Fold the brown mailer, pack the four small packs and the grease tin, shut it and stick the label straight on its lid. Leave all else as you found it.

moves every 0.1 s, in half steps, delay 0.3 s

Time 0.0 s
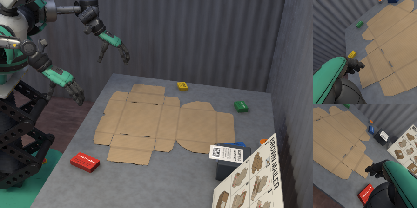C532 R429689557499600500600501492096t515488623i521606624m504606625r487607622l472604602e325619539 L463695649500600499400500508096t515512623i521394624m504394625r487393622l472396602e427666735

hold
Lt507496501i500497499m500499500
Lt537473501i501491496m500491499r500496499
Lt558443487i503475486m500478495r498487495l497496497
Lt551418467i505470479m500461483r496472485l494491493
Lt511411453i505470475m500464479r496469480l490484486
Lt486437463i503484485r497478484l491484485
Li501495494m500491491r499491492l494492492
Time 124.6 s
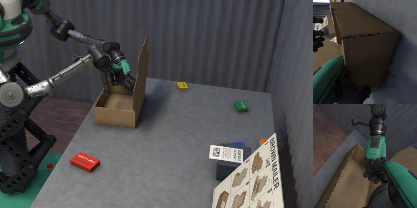C532 R465706609514599497523500597070t515504624i521589626m504590625r487590622l473592608e386685551 L490726646576564491516495599006t513461622i520440625m504441623r488442621l473443609e394691726

Lt501512501i500492500m500492501r500491500l499488500
L500500500t502511502i500494501r500491500l500490500
Lm500495502l500492500
Lt501504501i500499500
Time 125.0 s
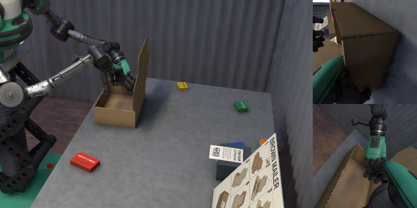C532 R465706609514599497523500597070t515504624i521589626m504590625r487590622l473592608e386685551 L490726646576564491516495599011t513464622i521437625m504438623r487439621l473439609e394691726

hold
hold
hold
hold
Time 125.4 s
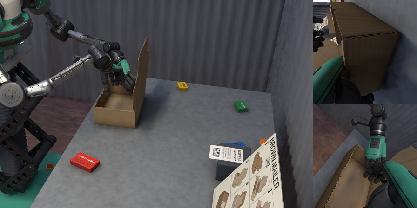C532 R465706609514599497523500597070t515504624i521589626m504590625r487590622l473592608e386685551 L490726646576564491516495599029t515475624i521431625m504431625r487430621l473428609e394691726

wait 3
R497498500 L498500501
L497498502
R497500500
hold
L500500500
hold
R495490476501502502500t500494500i500506500m500506500r500507500l500505498 L496484501499500508500t500506500i500494500m500494500r500494501l500494500
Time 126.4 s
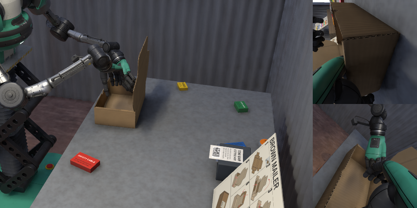C532 R464706609514599497523500597070t515504624i521589626m504590625r487590622l473592608e385685551 L489726647576564491516495599029t515475624i521431625m504431625r487430621l473428609e393691726

R486472431501506504500t500492500i500507500m500507500r500508500l500506497 L487456502495498521500t500510500i500490500m500490500r500490501l500492500e512494503
R480462401501510504500 L477434502495494534500t500505500i500495500m500495500r500495500l500495500e521490502
R477460391502510506500t500497500 L470430502499486543500t500507500i500493500m500493500r500494500l500493500e530486498
R477460391502510506500l499503499 L474430512504480542500t500503500i500497500m500497500r500497500l500496500e534482495
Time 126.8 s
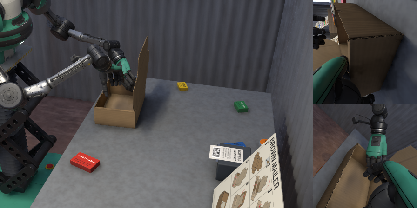C532 R464705607513599497523500597073t515503625i521591626m504591625r487591622l473592608e385685550 L489725647574566491516496599031t515476624i521430625m504430625r487429621l472427609e394691727

R478458392502510506500 L483434525503480538500t500509500i500492500m500492500r500492500l500492500
R478458392502510506500 L503442548502480523500t500512500i500488500m500489500r500488500l501493500
R478460392502512506500 L530452575501484504500t500516500i500484500m500484500r500484500l501490498
R478460392502512506500 L550458592500486493500t500513500i500488500l501492498
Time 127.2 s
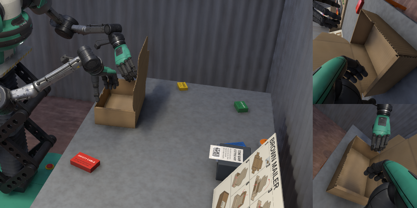C532 R459697584510599497530500595085t515497624i521596626m504596625r487597622l473595607e378681539 L483711648554584496508500600049t515485624i521421625m504421626r487421622l472418609e399688727

R478458392502510506500 L555458596499486488500l500494498
R478458392502510506500 L555458596499486486500l499496499
R476460393502510506500 L554460597501488484500l499497499
R478460395499510506500 L565458572500490490500
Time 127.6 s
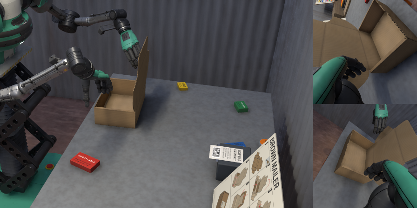C532 R454688561506600499539499592085t515497625i521596626m504596625r487597622l472598606e371675529 L488701663548588502495501600080t514500624i521405625m504405626r487405622l473407608e401683732

R479460394499510506500e486452468 L582452527500494497500
R484470417501508504500e487456472 L595448490501496504500
R492486459 L600448471501498509500
L604446466501500509500
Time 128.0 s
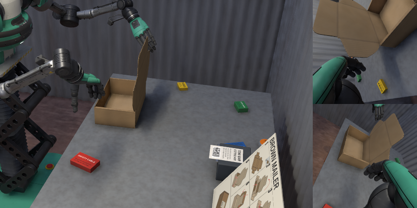C532 R449679537502600500545500589085t515497625i521596626m504596625r487597622l472598606e368668523 L501691682556583506486502599085t514504624i521404625m504403626r487403622l472403606e402678737

L606444465500500507500
L579456472501500504500
R500500500 L535476484
hold
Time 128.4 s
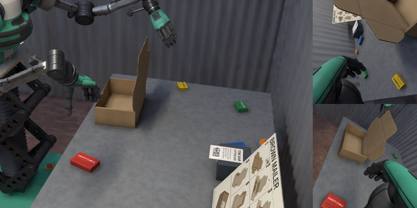C532 R447675526500600500549500587085t515497625i521596626m504596625r487597622l472598606e366662519 L525679678550586507485501599085t514504624i521404625m504403626r487403622l472402606e423668723

hold
hold
hold
L502502499
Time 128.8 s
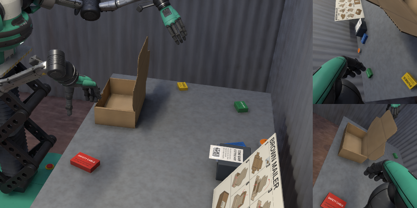C532 R447675526500600500549500587085t515497625i521596626m504596625r487597622l472598606e366662519 L532675675549587507485500599085t514504624i521404625m504403626r487403622l472402606e432658713

R500508500e503508500 L500510500e501512494
R500522500e503524500 L499522498e504528495
R500538500501500502500e504540499 L499538498501500502500e504544499
R503548500e503550498 L502550499e506554501
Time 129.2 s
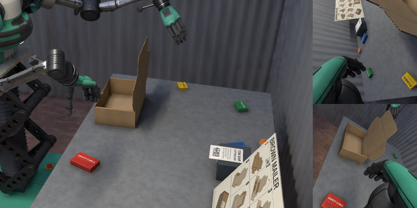C532 R447675526500600500549500587085t515497625i521596626m504596625r487597622l472598606e366662519 L533675675549587507485500599085t514504624i521404625m504403626r487403622l472402606e432658713

R503552500e500552497 L503554500e505558504
R500546500e502548496 L503548500e505556504
R497540500e502546496 L500538500e508552504
R499536498e504544495 L497536500e506552505
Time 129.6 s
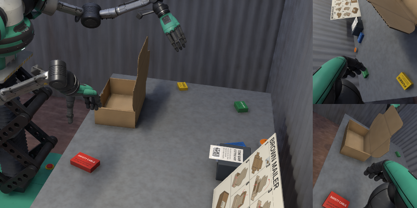C532 R448684526499600500549500587085t515497625i521596626m504596625r487597622l472598606e367670519 L533685675549587508485499599085t514504624i521404625m504403626r487403622l472402606e432667713

R500538500e504544495 L499538498e506552505
R500540500e504546495 L500542500e508552504
R500540500e504546495 L501540502e509550506
R500538500e504544495 L500536500e509550506
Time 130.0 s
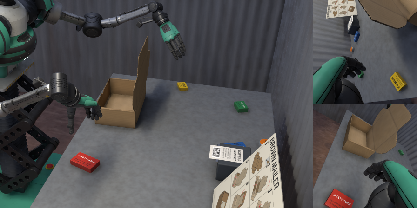C532 R448694526499600500549500587085t515497625i521596626m504596625r487597622l472598606e367680519 L533694675549587508485499599085t514504624i521404625m504403626r487403622l472402606e433679714

R498536501e502544493 L500534500e509550506
R497536500e502546493 L498536501e510552507
R499536498e502546493 L497534500e509552509
R500530500e504544492 L498528501e511548509
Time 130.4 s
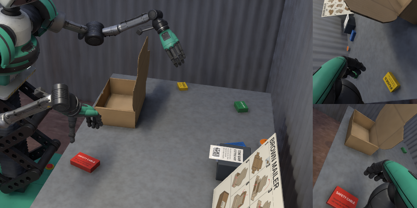C532 R448702526499600500549500587085t515497625i521596626m504596625r487597622l472598606e367690517 L533702675549587508485499599085t514504624i521404625m504403626r487403622l472402606e435691715

R498516501e507536492 L498514501e513540508
R498502501499500498500e504518495 L497500500
L500492500499500498500
hold
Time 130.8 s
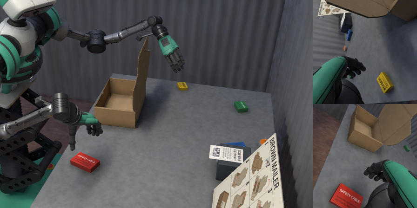C532 R448710526499600500549500587085t515497625i521596626m504596625r487597622l472598606e368700516 L533710675549587508485499599085t514504624i521404625m504403626r487403622l472402606e437702717

hold
R500504500
R502508499t500502500i500499500m500497500r500498500l500498501 L503508498t501497500i500503500m500502500r500502500l500502501
R503540498501502502500i500501500m500499500r500497500e479496495 L519528486500498500500t501495501i500502500m500501500
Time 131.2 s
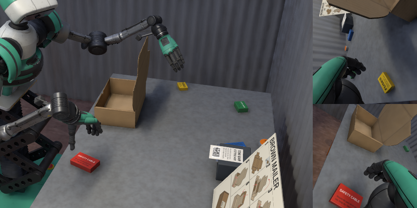C532 R447709526500600500549500587085t515497625i521596626m504596625r487597622l472598606e368702515 L532709675550587507485500599085t514504624i521404625m504403626r487403622l472402606e438704717

R505576496501504502500t500508501i500497500m500498500e469506498 L540548473500496500500t501489501i500505501m500502500
R503586498t500500499i500500499e473520507 L551558468501494502500t500497500i500501500m500500499
R502578499t500506500i500498500m500497500 L548560470t500502500m500501500
R500562500t500498499m500499500 L529560482500498497500m500501500
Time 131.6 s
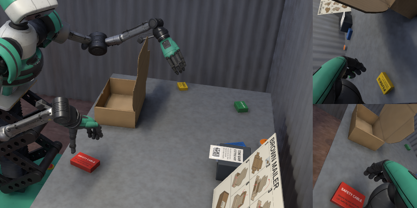C532 R448715526499600500549501587082t515498625i521596626m504595625r487595622l472596607e366702515 L535713673549587508484500599080t515500625i521406625m504405626r487405622l472404607e438705716

R498546501 L508562494i500499500
R500524500t500497500m500501500 L500552500
L498538501
L500520500
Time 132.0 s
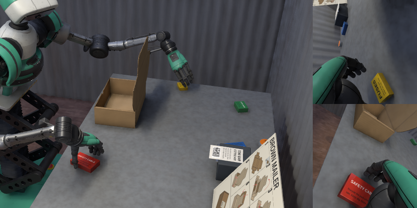C532 R448731526499600500550500587077t515502624i521594626m504593625r487595622l472596607e362706517 L543727668548587510481499598079t515500625i521407625m504406625r487405622l472404607e441704708

hold
hold
Rt500503500i500499500m500497500r500498500l500498501 L500504500t500499500i501502500m500503500r500502500l500502501
Rt500505500i500497500m500495500r500496500l500496502 Lt500497500i501504500m500505500r500504500l500504502
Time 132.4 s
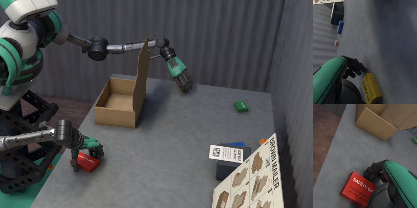C532 R448733526499600500550500587079t515500624i521594626m504594625r487595622l472596607e362707517 L543733668549587509481500598079t515501625i520406626m504406625r487405622l472404607e440708708

Rm500495500r500495500 Lm500505500r500504500l500504502
Rt500505500i500497500m500495500r500495500l500496501 Lt500497500i501505500m500505500r500504500l500504501
Rt500505500i500497500m500495500r500495500l501495501 Lt500497500i501505500m500505500r500505500l500504501
Rm500495500r500495500l500493501 Li501505500m500505500l500505500
Rt500504500i500497500m500495500r500495500l500494500 Lt500497500i501506500m500505500r500505500l500502500
